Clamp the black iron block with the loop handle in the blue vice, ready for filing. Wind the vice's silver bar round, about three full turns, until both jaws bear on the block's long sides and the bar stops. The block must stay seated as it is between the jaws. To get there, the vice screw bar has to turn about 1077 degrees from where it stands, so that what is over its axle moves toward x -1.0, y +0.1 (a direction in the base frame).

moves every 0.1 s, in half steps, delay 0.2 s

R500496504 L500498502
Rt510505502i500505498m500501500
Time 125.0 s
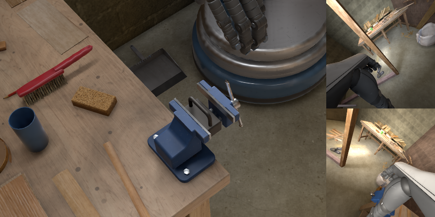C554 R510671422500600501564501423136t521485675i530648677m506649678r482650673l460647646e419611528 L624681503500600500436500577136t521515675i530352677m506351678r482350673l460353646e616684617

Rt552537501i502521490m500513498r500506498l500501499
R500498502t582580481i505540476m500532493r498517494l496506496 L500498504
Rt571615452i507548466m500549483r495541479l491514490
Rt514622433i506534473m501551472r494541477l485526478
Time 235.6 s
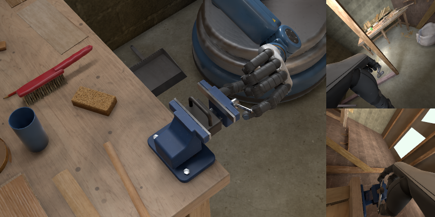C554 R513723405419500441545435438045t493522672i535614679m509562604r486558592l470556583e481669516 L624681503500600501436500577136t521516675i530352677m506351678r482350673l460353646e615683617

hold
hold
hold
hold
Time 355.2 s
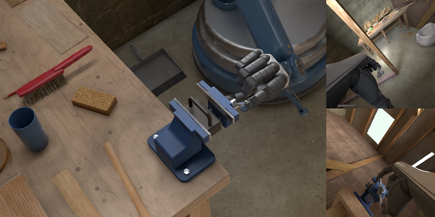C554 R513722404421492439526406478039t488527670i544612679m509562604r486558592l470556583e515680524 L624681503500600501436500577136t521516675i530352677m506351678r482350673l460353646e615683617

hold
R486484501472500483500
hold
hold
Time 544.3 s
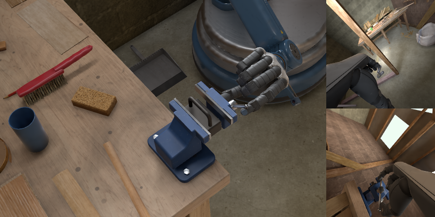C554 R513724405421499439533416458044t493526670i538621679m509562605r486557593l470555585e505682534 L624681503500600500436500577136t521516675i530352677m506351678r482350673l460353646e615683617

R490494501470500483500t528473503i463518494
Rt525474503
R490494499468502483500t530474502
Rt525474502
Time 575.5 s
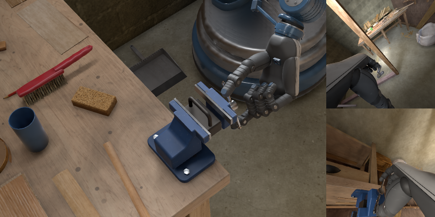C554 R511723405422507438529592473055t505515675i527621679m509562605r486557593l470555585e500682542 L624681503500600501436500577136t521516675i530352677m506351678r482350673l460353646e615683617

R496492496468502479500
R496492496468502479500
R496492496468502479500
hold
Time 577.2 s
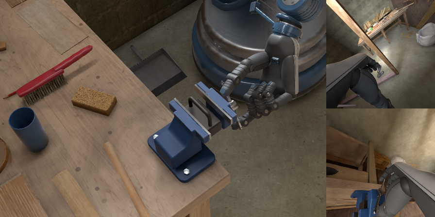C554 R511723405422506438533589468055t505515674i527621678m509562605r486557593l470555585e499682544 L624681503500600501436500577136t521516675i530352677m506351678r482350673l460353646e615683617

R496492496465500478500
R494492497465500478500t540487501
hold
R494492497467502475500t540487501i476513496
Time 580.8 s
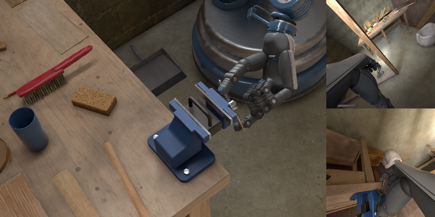C554 R511723405422506438541579455055t501515674i527621679m509562605r486557593l470555585e493681547 L624681503500600501436500577136t521516675i530352677m506351678r482350673l460353646e615683617

hold
R493490495468498479500
hold
hold
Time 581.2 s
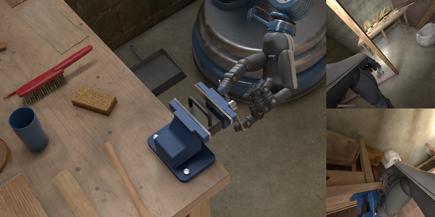C554 R511723405422506438542578454055t501515674i527621679m509562605r486557593l470555585e493681547 L624681503500600501436500577136t521516675i530352677m506351678r482350673l460353646e615683617

R493490495470500479500
R493490495468500479500t544488501
hold
R493490495468498479500
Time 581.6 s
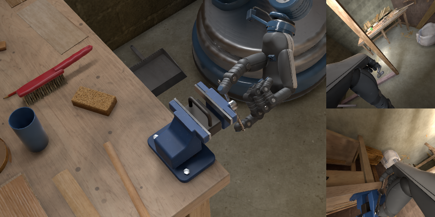C554 R511723405422506438543577453055t501516674i527621679m509562605r486557593l470555585e492681548 L624681503500600501436500577136t521516675i530352677m506351678r482350673l460353646e615683617

Rt544488501
hold
R493490495470500479500
R493490495468500479500
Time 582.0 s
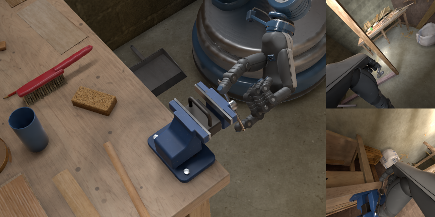C554 R511724405422506438544575451054t500516674i527621679m509562605r486557593l470555585e492681548 L624681503500600500436500577136t521516675i530352677m506351678r482350673l460353646e615683617

Ri475515493
hold
R493490495468498481500
hold
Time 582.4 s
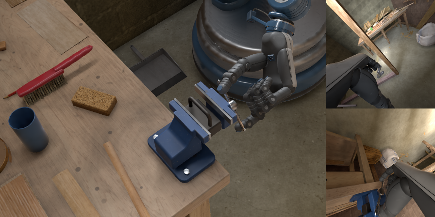C554 R511724405422506438545574450054t500516674i527621679m509562605r486557593l470555585e492681548 L624681503500600500436500577136t521516675i530352677m506351678r482350673l460353646e615683617

Ri475516494
R493490495470498481500
hold
R494490497470498479500
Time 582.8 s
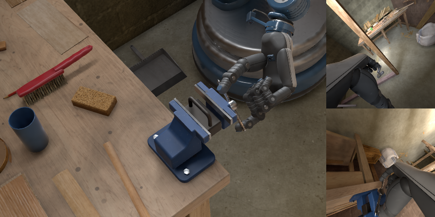C554 R511724405422505438545573449054t500516674i527621678m509562605r486557593l470555585e492681549 L624681503500600501436500577136t521516675i530352677m506351678r482350673l460353646e615683617

hold
R493490495470498479500
hold
R494490497470498481500i475516495
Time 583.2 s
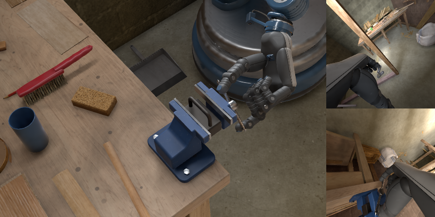C554 R511724405422506438546572448054t500516674i527621678m509562605r486557593l470555585e492681549 L624681503500600501436500577136t521516675i530352677m506351678r482350673l460353646e615683617

R494490497470498481500
R494490497470498481500
hold
R493490495470498483500t545488502i475517494
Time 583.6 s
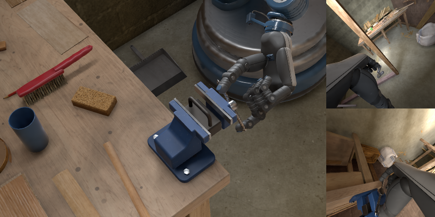C554 R511724405422506438547571447054t500516673i527621679m509562605r486557593l470555585e492681550 L624681503500600501436500577136t521516675i530352677m506351678r482350673l460353646e615683617

hold
Rt545489502
Ri475517493
R491490495470498483500
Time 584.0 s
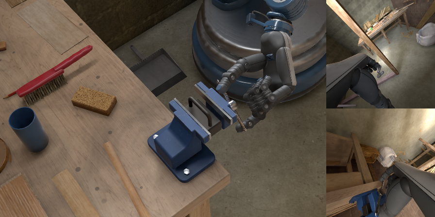C554 R511724405422506438548570447055t500515674i527621679m509562605r486557593l470555585e492681550 L624681503500600500436500577136t521516675i530352677m506351678r482350673l460353646e615683617

hold
R491490495470498481500
R491490495470498481500
R491490495470498481500i475517493
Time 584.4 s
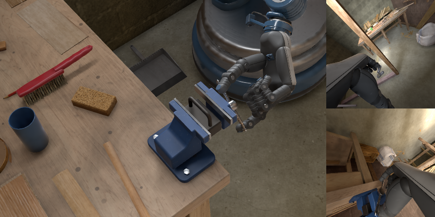C554 R511724405422505438548569446055t500515674i527621679m509562605r486557593l470555585e492681551 L624681503500600501436500577136t521516675i530352677m506351678r482350673l460353646e615683617

R492490497470498481500
Rt545489502
R492490497470498483500
R492490497468498483500
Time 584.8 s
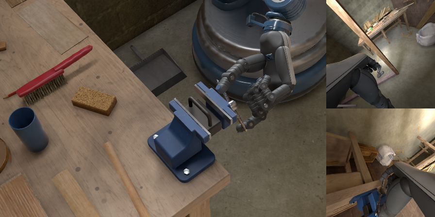C554 R511724405422506438549567444054t499516674i527621679m509562605r486557593l470555585e492681551 L624681503500600501436500577136t521516675i530352677m506351678r482350673l460353646e615683617

R492490497468496483500
R492490497470496483500t546489502
R491490495470496485500t546489502
R491490495470496485500e493500525
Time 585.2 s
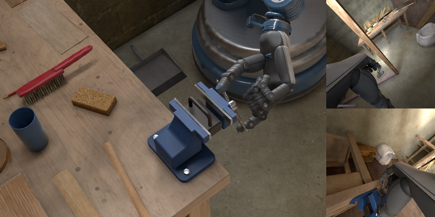C554 R511724405422506438550564442054t497516673i527621678m509562605r486557593l470555585e493681552 L624681503500600500436500577136t521516675i530352677m506351678r482350673l460353646e615683617

R492490497468496485500t546489502e484498522
R492490497468496485500
hold
R492488497470496487500t547489503
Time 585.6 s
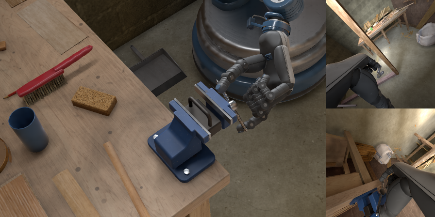C554 R511724405421507439552562441054t496516673i527621678m509562605r486557593l470555585e491681551 L624681503500600500436500577136t521516675i530352677m506351678r482350673l460353646e615683617

Rt546489503
R492488497468496487500i474518494e497500526
Re488496521
R492488497471494489500
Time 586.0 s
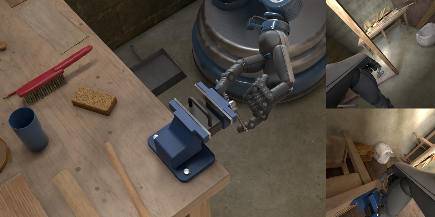C554 R511724405421507439553560439054t495516672i527621678m509562605r486557593l470555585e490681552 L624681503500600500436500577136t521516675i530352677m506351678r482350673l460353646e615683617

R491488495471496489500i474518493
hold
R491488495471496491500
R491488495471496491500
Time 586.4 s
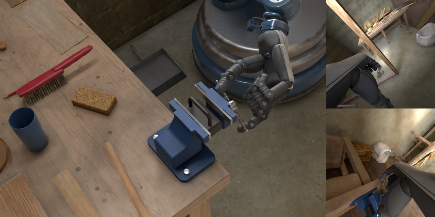C554 R511724405421508439554557438053t494517672i527621679m509562605r486557593l470555585e488680551 L624681503500600500436500577136t521516675i530352677m506351678r482350673l460353646e615683617

hold
R491488495473496491500t547489504
R491488495471496491500t547489504
R491488495471496489500
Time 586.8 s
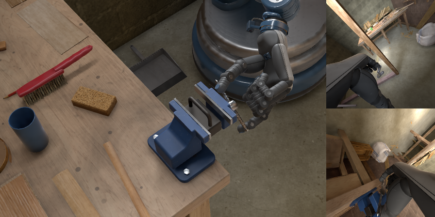C554 R511724405422507438554556437053t494517672i527621679m509562605r486557593l470555585e488680552 L624681503500600501436500577136t521516675i530352677m506351678r482350673l460353646e615683617

hold
R491488495473496491500t548489503
hold
R491488495473496491500
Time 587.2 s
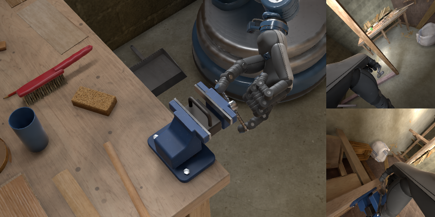C554 R511724405422507438555554436053t494517672i527621679m509562605r486557593l470555585e488680552 L624681503500600500436500577136t521516675i530352677m506351678r482350673l460353646e615683617

R491488495473496491500i474518492
R491488495473496491500
R491490495473496491500
hold
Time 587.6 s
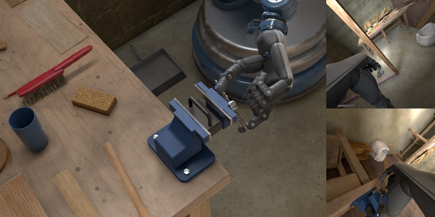C554 R511724405422507438556552435052t494518672i528622678m509562605r486557593l470555585e488680553 L624681503500600501436500577136t521516675i530352677m506351678r482350673l460353646e615683617

R492488497473494493500t548489504
R492488497473494491500i474519494
Rt548489504
hold
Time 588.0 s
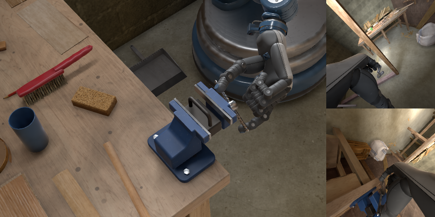C554 R511724405422506438556551434053t494518672i528621678m509562605r486557593l470555585e489680553 L624681503500600500436500577136t521516675i530352677m506351678r482350673l460353646e615683617

R491488495473494493500
Ri474517493
R491490495473496491500
hold
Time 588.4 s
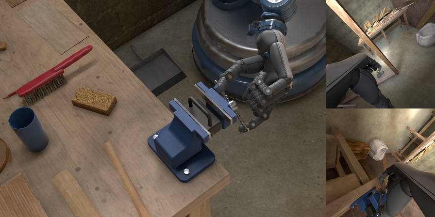C554 R511724405422506438557549434052t494518672i528622679m509562605r486557593l470555585e489680554 L624681503500600500436500577136t521516675i530352677m506351678r482350673l460353646e615683617

Rt548488503
hold
R491490495475494493500t548487503
hold
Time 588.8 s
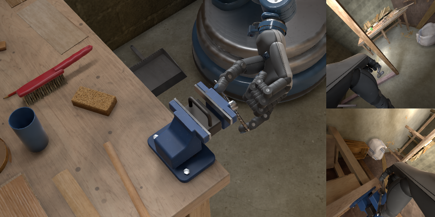C554 R511724405422507438557547433052t494518672i529622679m509562605r486557593l470555585e489680554 L624681503500600501436500577136t521516675i530352677m506351678r482350673l460353646e615683617

R492490497475496493500i473517494
R490490497475496493500
hold
R490490497475496493500
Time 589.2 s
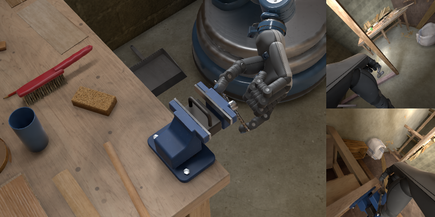C554 R511724405422507438558545432052t494518672i529621679m509562605r486557593l470555585e489680555 L624681503500600500436500577136t521516675i530352677m506351678r482350673l460353646e615683617

hold
hold
R489492495477496494500
hold
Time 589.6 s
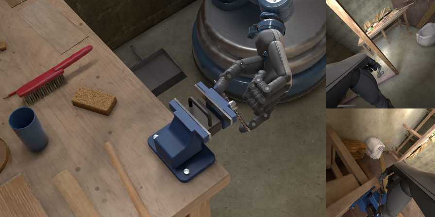C554 R511724405422506438559543431052t494519672i530622679m509562605r486557593l470555585e489680555 L624681503500600501436500577136t521516675i530352677m506351678r482350673l460353646e615683617

R489490495477496494500
R489490495477496494500
R490490497475496495500
hold
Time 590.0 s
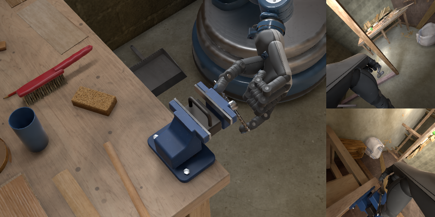C554 R511724405422506438559542431052t494519672i530622679m509562605r486557593l470555585e489680556 L624681503500600500436500577136t521516675i530352677m506351678r482350673l460353646e615683617

R490492497477496494500i471516493
hold
R490492497477498494500
hold
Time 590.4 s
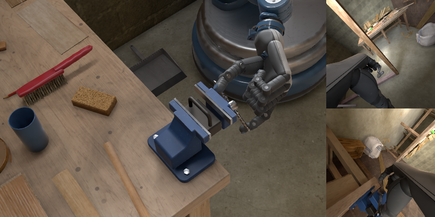C554 R511724405422506437560539430051t494519672i531622679m509562605r486557593l470555585e489680556 L624681503500600501436500577136t521516675i530352677m506351678r482350673l460353646e615683617

R490492497
R490492497479496496500
R490492497477496496500i470516493
hold
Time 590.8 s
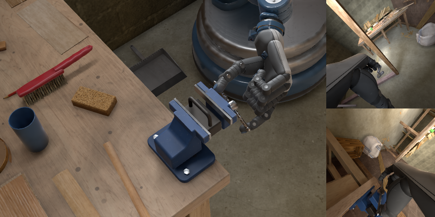C554 R511724405422506437560538429051t495519672i532621679m509562605r486557593l470555585e490681557 L624681503500600500436500577136t521516675i530352677m506351678r482350673l460353646e615683617

R490492497479496496500
R490492497479496496500
R490492497477496496500t547486503
hold
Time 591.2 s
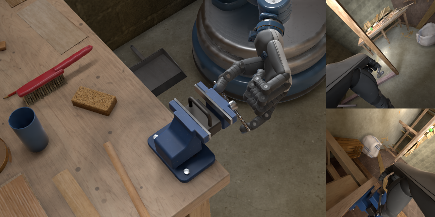C554 R511724405422506437560536429051t494519672i532621679m509562605r486557593l470555585e490681557 L624681503500600500436500577136t521516675i530352677m506351678r482350673l460353646e615683617

hold
hold
hold
R488494497480496498500
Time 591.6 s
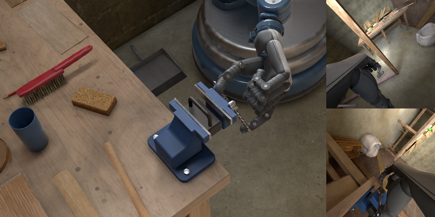C554 R512724405422506437561534428051t495519672i532621679m509562605r486557593l470555585e491681557 L624681503500600501436500577136t521516675i530352677m506351678r482350673l460353646e615683617

hold
R488492499480498498500t547486504
R488492499479498496500
Rt547486504
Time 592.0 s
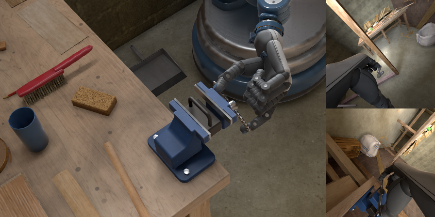C554 R512724405422506437561533428051t495518672i532621679m509562605r486557593l470555585e491681557 L624681503500600500436500577136t521516675i530352677m506351678r482350673l460353646e615683617

R488494497480496498500
R488494497478496498500
Rt548486503i470517494
R488494499480496500500
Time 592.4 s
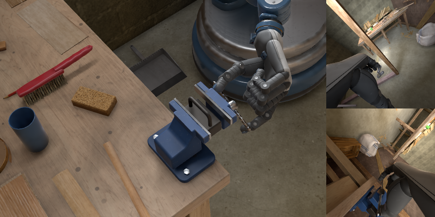C554 R512724405422507438561531427052t494518672i532621679m509562605r486557593l470555585e491681558 L624681503500600500436500577136t521516675i530352677m506351678r482350673l460353646e615683617

R488494499480496500500
R488494499480496500500t548485503
R486494500480498500500
R486494500480498500500
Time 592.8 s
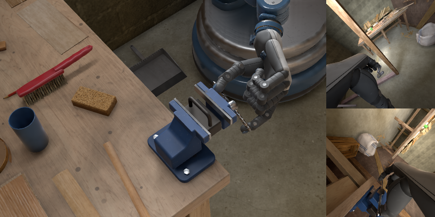C554 R512724405423507437562528427051t493519672i533620679m509562605r486557593l470555585e491681559 L624681503500600501436500577136t521516675i530352677m506351678r482350673l460353646e615683617

R486494500480498500500
R486496500480498500500
hold
R486496500480498502500t548484504i468518493
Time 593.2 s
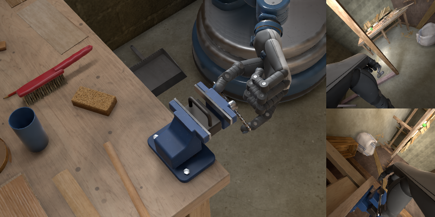C554 R512724405423507437562526426051t494519672i534620679m509562605r486557593l470555585e492681559 L624681503500600500436500577136t521516675i530352677m506351678r482350673l460353646e615683617

R486496500480498502500t547484504
hold
R486496500482498502500t548483504
R486496500480498502500
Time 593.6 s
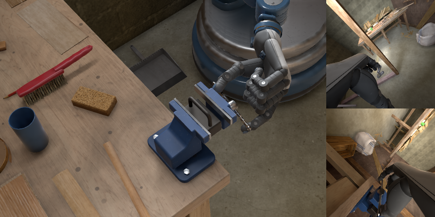C554 R512724405423507437563523426051t493519672i534620679m509562605r486557593l470555585e492681559 L624681503500600500436500577136t521516675i530352677m506351678r482350673l460353646e615683617

Rt548483503
Rt548483503
R486496500482498504500i468519492
R486496500480498502500
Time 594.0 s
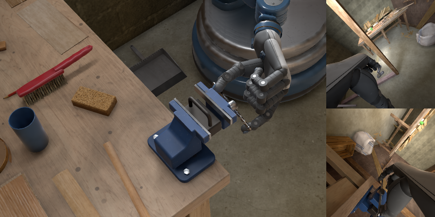C554 R512724404423507437563521425051t492519672i534620679m509562605r486557593l470555585e492681559 L624681503500600500436500577136t521516675i530352677m506351678r482350673l460353646e615683617

Rt548482503
R486494501480496504500
R486494501480496504500i468521493
Rt549482504
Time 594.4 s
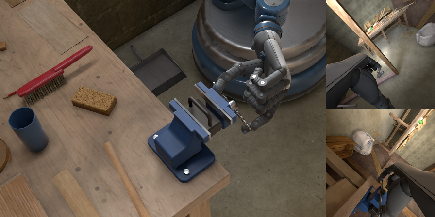C554 R512724404423507437563519425051t492518671i533619679m509562605r486557593l470555585e493681559 L624681503500600500436500577136t521516675i530352677m506351678r482350673l460353646e615683617

R486494501480498504500
Ri468522492
hold
R486494500480498504500i468522492
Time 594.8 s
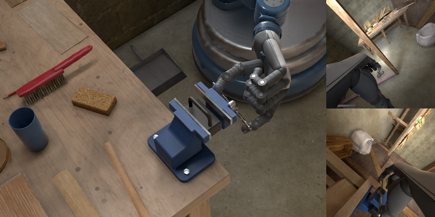C554 R512724404423507437563517425051t491518671i533619679m509562605r486557593l470555585e493681559 L624681503500600500436500577136t521516675i530352677m506351678r482350673l460353646e615683617

hold
R486492501480498504500t550481504i468523492
hold
R486492500481498506500t551481504
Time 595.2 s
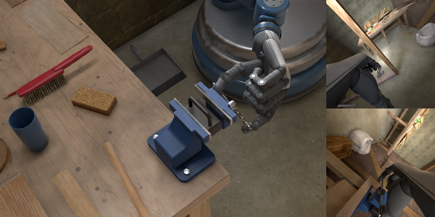C554 R512725404423508437563516424051t490519671i533619679m509562605r486557593l470555585e493681559 L624681503500600500436500577136t521516675i530352677m506351678r482350673l460353646e615683617

R486492500481498506500t550481504i468524492
R486492501480498504500t551481504
R486492501478498504500t550481505
R486492500t551480504
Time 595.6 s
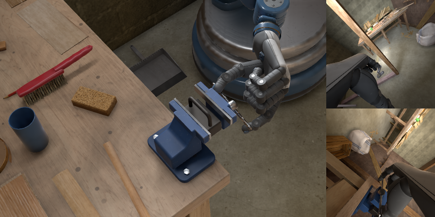C554 R512725404423508437564514424051t490519671i532620679m509562605r486557593l470555585e493681559 L624681503500600500436500577136t521516675i530352677m506351678r482350673l460353646e615683617

Rt551480504i468524491
R486488500481498506500t551479504
R486488500479498506500
Rt551478504
